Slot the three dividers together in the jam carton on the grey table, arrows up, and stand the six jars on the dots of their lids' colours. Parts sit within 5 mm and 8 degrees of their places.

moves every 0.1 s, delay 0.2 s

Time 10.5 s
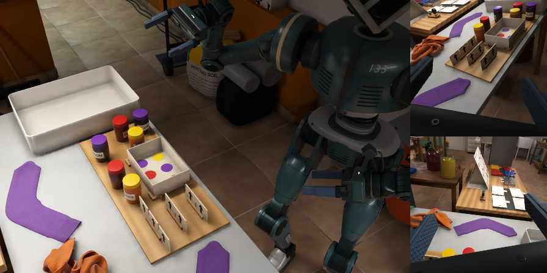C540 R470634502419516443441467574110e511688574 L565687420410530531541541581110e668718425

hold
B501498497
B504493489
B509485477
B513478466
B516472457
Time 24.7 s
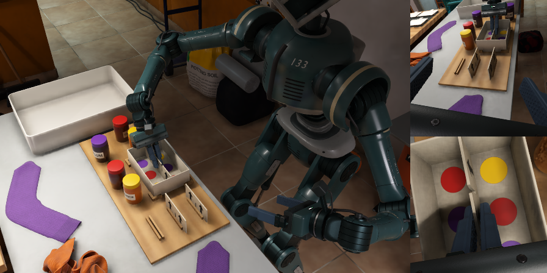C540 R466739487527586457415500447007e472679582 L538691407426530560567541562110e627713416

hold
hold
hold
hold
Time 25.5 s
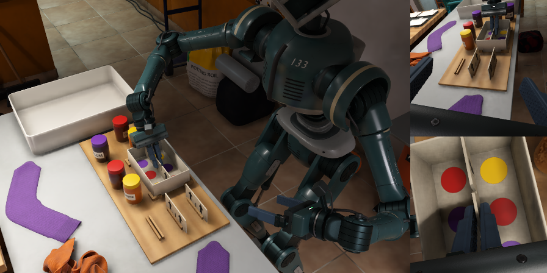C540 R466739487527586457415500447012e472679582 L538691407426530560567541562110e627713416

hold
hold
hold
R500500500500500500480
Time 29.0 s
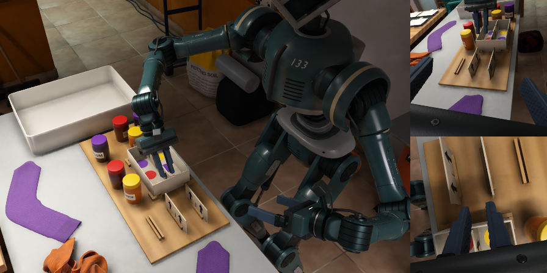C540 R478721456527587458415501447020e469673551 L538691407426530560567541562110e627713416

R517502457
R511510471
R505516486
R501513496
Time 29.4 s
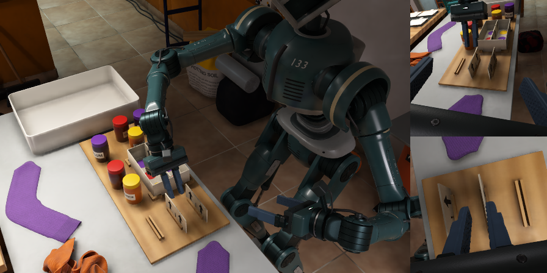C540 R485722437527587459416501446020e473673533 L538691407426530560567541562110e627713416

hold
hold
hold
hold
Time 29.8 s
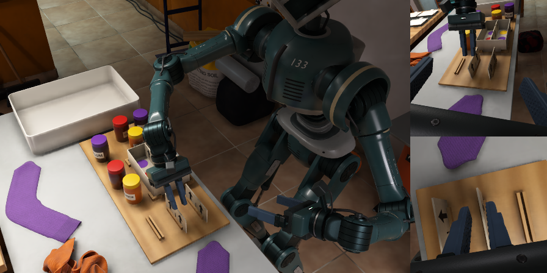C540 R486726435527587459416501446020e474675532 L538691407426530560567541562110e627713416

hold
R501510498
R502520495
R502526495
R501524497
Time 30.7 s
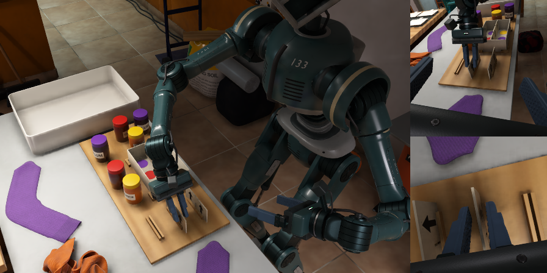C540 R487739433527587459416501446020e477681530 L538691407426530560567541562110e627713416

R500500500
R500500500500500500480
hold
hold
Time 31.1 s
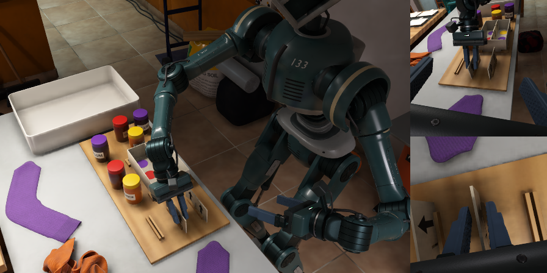C540 R487740433527587459416501446015e477681530 L538691407426530560567541562110e627713416

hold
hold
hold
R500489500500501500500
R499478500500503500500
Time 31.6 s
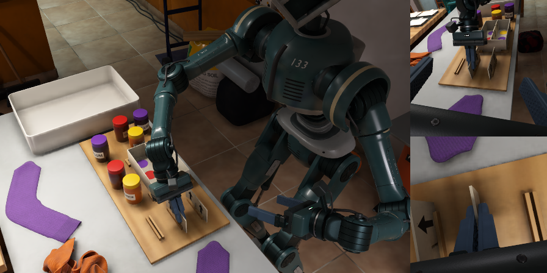C540 R487740433527587459416501446002e477681530 L538691407426530560567541562110e627713416

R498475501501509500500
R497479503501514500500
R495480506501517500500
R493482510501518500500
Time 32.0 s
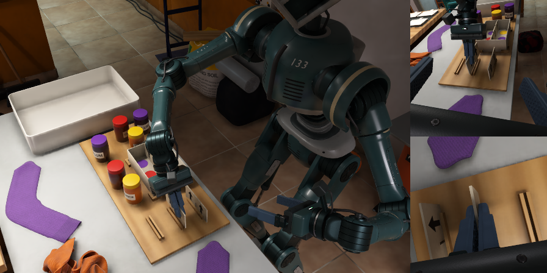C540 R486732433523588457411501455003e475676532 L538691407426530560567541562110e627713416

R492485513501518500500
R491488515501518500500
R489490518501519499500
R489493519501519499500
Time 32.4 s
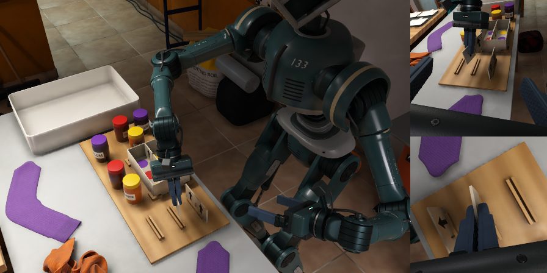C540 R483725438511588454402501479002e471672539 L538691407426530560567541562110e627713416

R488495520501518500500
R488497520501518500500
R488498520501519500500e496494515
R489499520501519500500e497495514
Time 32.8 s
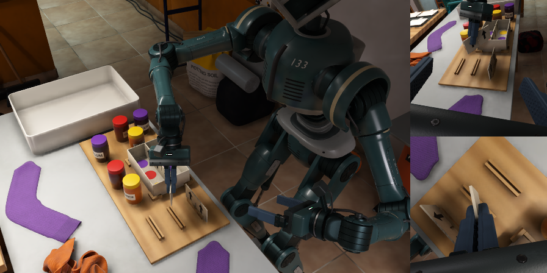C540 R478722446499589454400502506002e469670547 L538691407426530560567541562110e627713416

R489500520501518500500e497496515
R489501521501518499500
R488501521501518499500
R488500521501519500500
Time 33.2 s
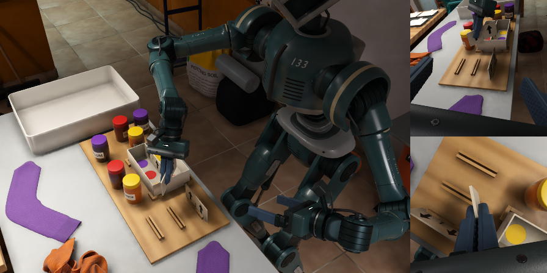C540 R473722455487589457406502533002e467668553 L538691407426530560567541562110e627713416

R489501522501519500500
R489501521501518500500
R489500522502518500500
R490500521502518500500
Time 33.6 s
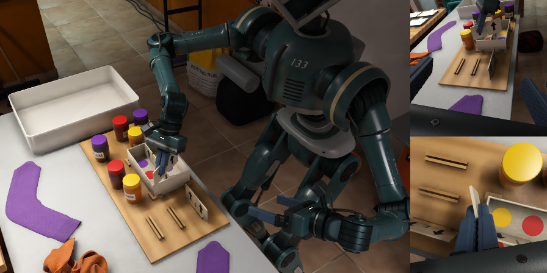C540 R469722464476590464418502558002e467668559 L538691407426530560567541562110e627713416

R489501521501518500500
R490501521501517500500
R492501517501514500500
R495500512501510500500
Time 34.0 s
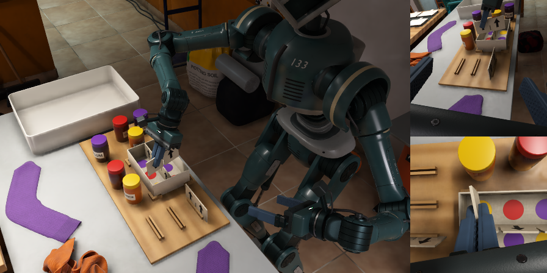C540 R464722473468591473437501577002e467668562 L538691407426530560567541562110e627713416

R497500506
hold
R500500500500500500500
hold
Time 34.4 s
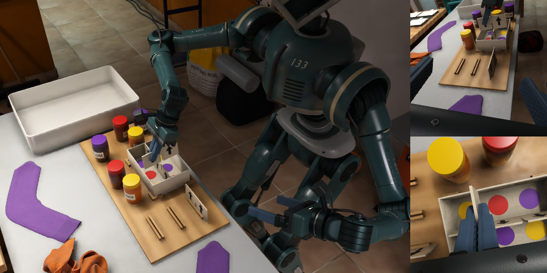C540 R462722478465591478446500584002e467668564 L538691407426530560567541562110e627713416

R500501499
R500505499500500499500
R501508499500500497500
R501509500501500497500
R500507499501500498500
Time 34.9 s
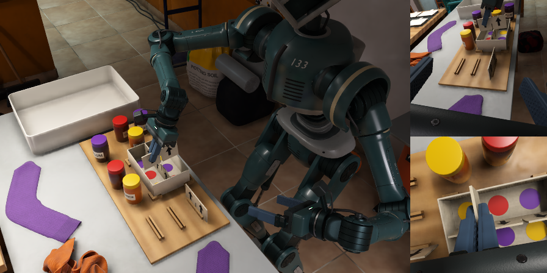C540 R462724477467592478447501585002e467669564 L538691407426530560567541562110e627713416

R499505499
R498503499500500501500
R498502499499500502500
R499502499498500503500e500499501
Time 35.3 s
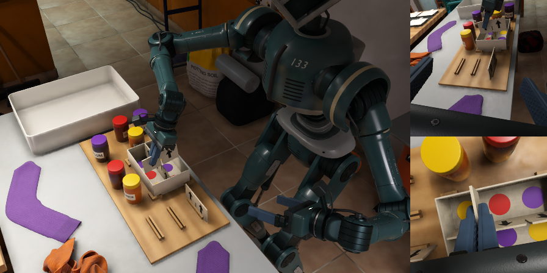C540 R462726477468592479447501585002e467670563 L538691407426530560567541562110e627713416

R500503500498500503500e500500503
R501505501497500504500e501503503
R501511501497500504500e501506504
R502515501498500504500
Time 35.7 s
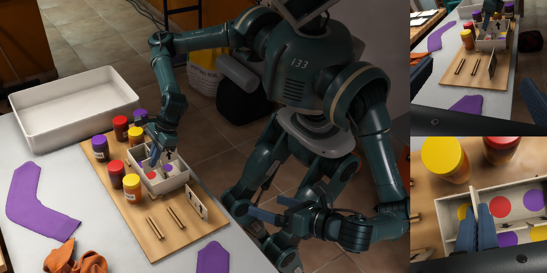C540 R462727477464590476447501585002e467671564 L538691407426530560567541562110e627713416

R501514501499500502500
R501513501
R499515500
R500516500
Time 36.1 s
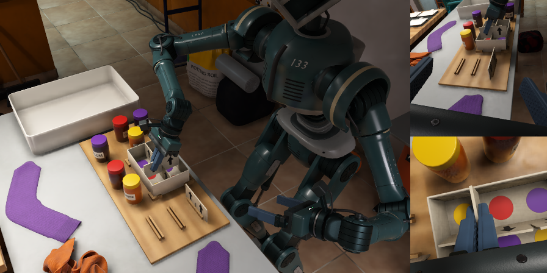C540 R462733477461588474446501584002e468674564 L538691407426530560567541562110e627713416

R500513500
R500510500
hold
hold
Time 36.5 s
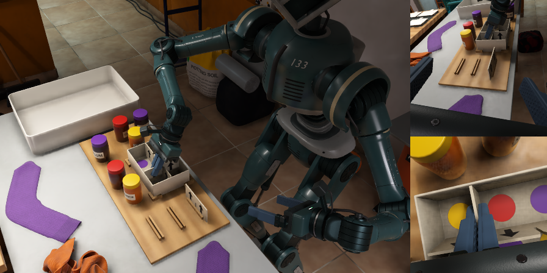C540 R462739477461588474447501584002e469677564 L538691407426530560567541562110e627713416

hold
hold
R500501500500500500514
hold
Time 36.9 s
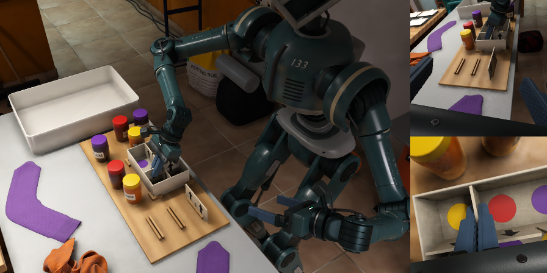C540 R462739477460588474446501584002e469677564 L538691407426530560567541562110e627713416

hold
hold
hold
hold
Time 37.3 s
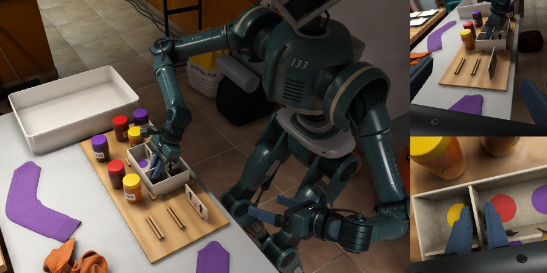C540 R462739477460588474446501584016e469677564 L538691407426530560567541562110e627713416

hold
R500486500
R501472500500499500504
R502469498500493500500
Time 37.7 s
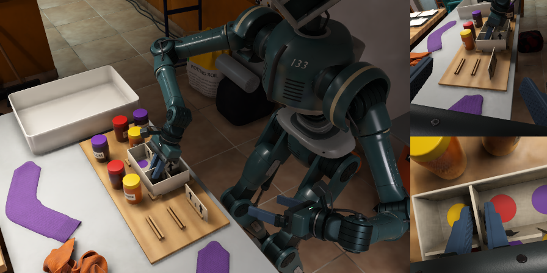C540 R462737477460588474447501584016e469676564 L538691407426530560567541562110e627713416

R504475496500487500500
R508484491500483500500e498487503
R513493487500482500500
R517499484501482500500
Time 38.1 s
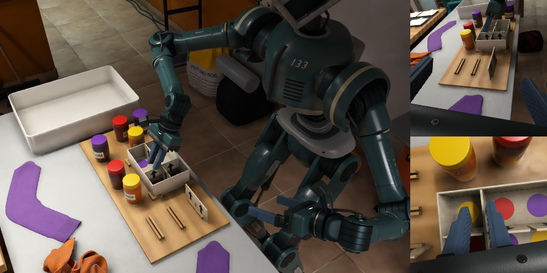C540 R464727476465588468434501575020e467670566 L538691407426530560567541562110e627713416

R517501484501481500500
R516501484500481500500
R516501485500482500500
R517501485500482500500
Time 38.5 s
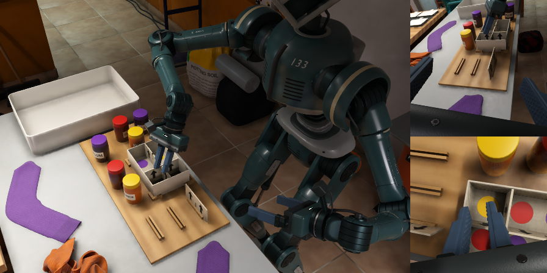C540 R471726469475588460415500553020e467669564 L538691407426530560567541562110e627713416

R517500485500481500500
R517500485500481500500
R517500485500481499500
R517501486500482499500
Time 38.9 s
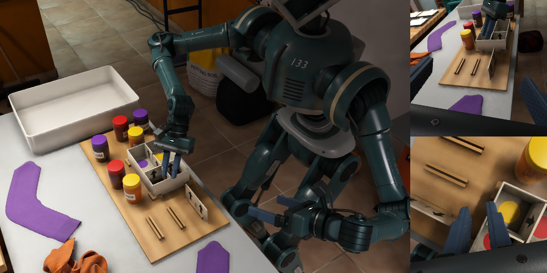C540 R478727462487588455404500528020e467669560 L538691407426530560567541562110e627713416

R517500486500482500500e500496488
R517500486500481500500
R517500486500481500500
R517501486500482500500
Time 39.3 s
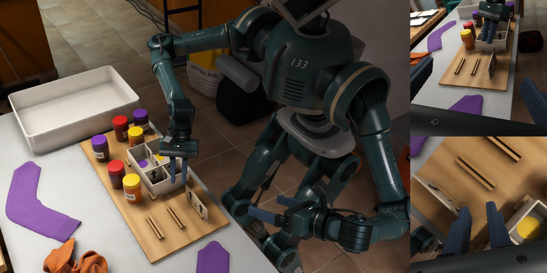C540 R486727456500588453400501501020e467668555 L538691407426530560567541562110e627713416

R517501486500481500500
R517501486500481500500
R517500487500481500500
R517500487500482500500
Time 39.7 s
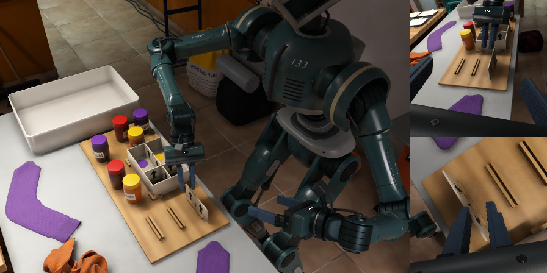C540 R493727450513588455404501473020e468669548 L538691407426530560567541562110e627713416

R516500488500483500500
R513500490500486500500
R509501494500490500500
R504501497500495500500
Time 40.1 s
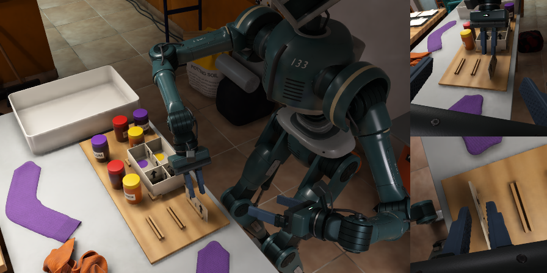C540 R499727445524588459413500450020e470670541 L538691407426530560567541562110e627713416

R501500499
hold
hold
R501509497
R502519495501500500500
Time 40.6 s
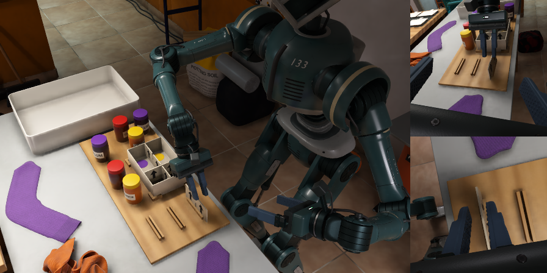C540 R501727444526588460415501447020e471671539 L538691407426530560567541562110e627713416

R502524496
R501524498
R501520499
R500513499
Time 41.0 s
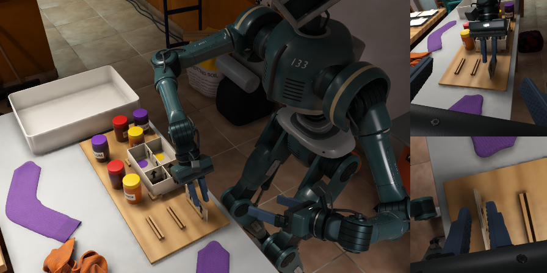C540 R501735443526588461415501447020e473675537 L538691407426530560567541562110e627713416

R500507500
hold
hold
R499500500500500500480
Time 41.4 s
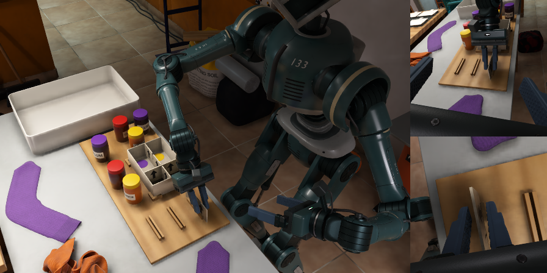C540 R502740442526588461415501447020e473677537 L538691407426530560567541562110e627713416

hold
hold
hold
hold
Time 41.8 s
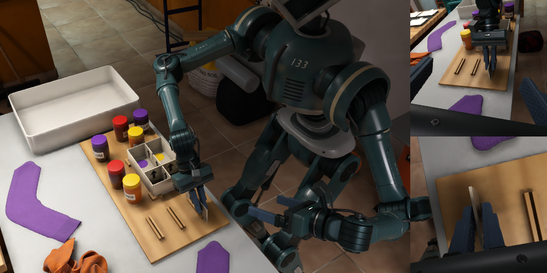C540 R501740442526588461415501447003e473677537 L538691407426530560567541562110e627713416

hold
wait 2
R500489500
R500478500500502500500
R498472502500508500500
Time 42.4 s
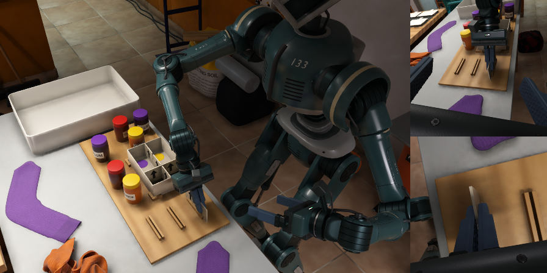C540 R501738442526588461415501447002e473676537 L538691407426530560567541562110e627713416

R495474504501515500500
R490477508501517500500e493481510
R485480513501518500500
R482485517501518500500
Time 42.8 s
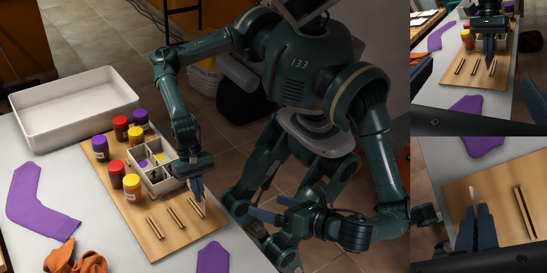C540 R499727444518589458407501463002e470669540 L538691407426530560567541562110e627713416

R481489519501519500500
R480493519501518499500
R479495520501518499500
R478498521501518500500
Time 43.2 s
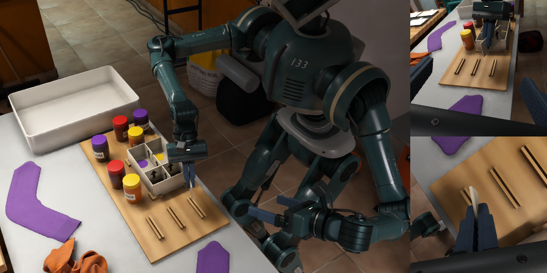C540 R491722452507589456401502489002e468665549 L538691407426530560567541562110e627713416

R479499521501518500500
R479500521502518500500
R478500521502519500500
R479501521501518500500
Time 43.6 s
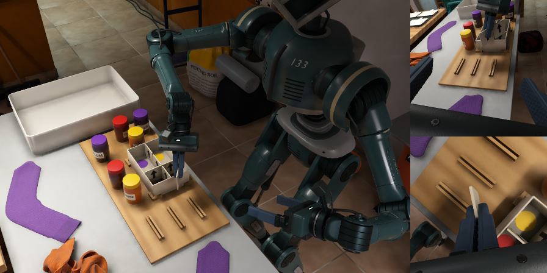C540 R482721461495590457401503516002e467664557 L538691407426530560567541562110e627713416

R479501522501518500500e499495518
R479501522501518499500
R479500522501518499500
R479500522502518500500
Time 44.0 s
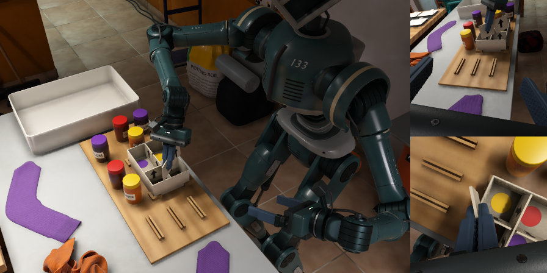C540 R473722470485591462409503542002e466663565 L538691407426530560567541562110e627713416

R479501522502519500500
R479500522501519500500
R479500523501518500500
R480501522501518500500
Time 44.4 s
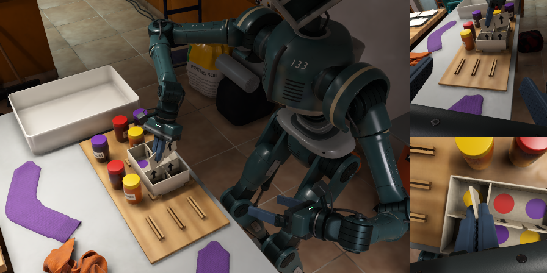C540 R464722480475592469424502565002e467662571 L538691407426530560567541562110e627713416

R480501521501517500500
R484501518501514500500
R489500512501510500500
R494500507501506500500
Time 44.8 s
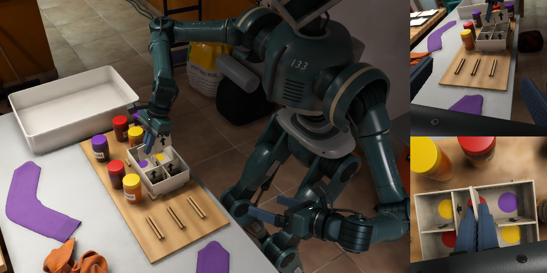C540 R456722489469592477442501582002e468663576 L538691407426530560567541562110e627713416

hold
hold
hold
R499503500500500499500
R499507501e500498498
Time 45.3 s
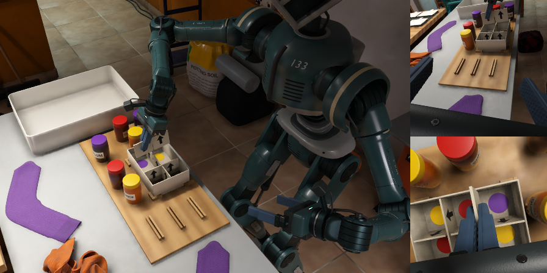C540 R454722490468592479447500585002e468663576 L538691407426530560567541562110e627713416

R499508501501500498500e500500499
R499507499e500503498
R499506499e500503498
R498503499499500501500
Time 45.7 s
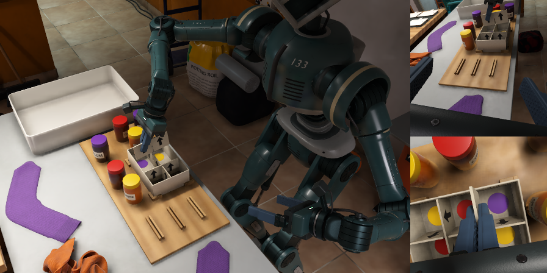C540 R454725491470593480447501585002e468663576 L538691407426530560567541562110e627713416

R498501499499500502500
R499502499499500502500
R500504499498500503500
R501506500497500504500
